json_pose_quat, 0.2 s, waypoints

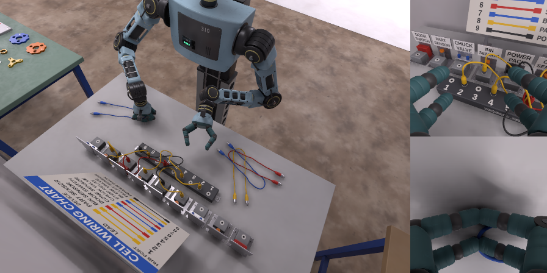R 345 -163 -8, -1 -1 -100, 55 -84 0, 0, tips 19 -4 109, 19 6 109, -19 6 109, -19 -6 109. L 426 203 184, 88 31 -35, 34 -94 0, 64, tips 19 40 123, 19 -40 123, -19 -40 124, -19 40 124. Base. Camera 807 419 930, -49 -24 -84, -52 85 6
{"right": {"position": [0.345, -0.163, -0.008], "rotation": [0.003, 0.958, 0.285, -0.004], "gripper": 0.000, "thumb": [0.019, -0.004, 0.109], "index": [0.019, 0.006, 0.109], "middle": [-0.019, 0.006, 0.109], "ring": [-0.019, -0.006, 0.109]}, "left": {"position": [0.426, 0.203, 0.184], "rotation": [0.096, -0.808, -0.140, -0.563], "gripper": 0.064, "thumb": [0.019, 0.040, 0.123], "index": [0.019, -0.040, 0.123], "middle": [-0.019, -0.040, 0.124], "ring": [-0.019, 0.040, 0.124]}, "base": [0.000, 0.000, 0.000]}

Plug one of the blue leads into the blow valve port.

{"right": {"position": [0.390, -0.121, -0.010], "rotation": [0.001, 0.985, 0.175, 0.000], "thumb": [0.019, 0.008, 0.098], "index": [0.019, -0.012, 0.093], "middle": [-0.019, -0.012, 0.093], "ring": [-0.019, 0.011, 0.093]}, "left": {"position": [0.427, 0.203, 0.183], "rotation": [0.096, -0.809, -0.140, -0.563], "index": [0.019, -0.040, 0.124], "middle": [-0.019, -0.040, 0.123], "ring": [-0.019, 0.040, 0.123]}}
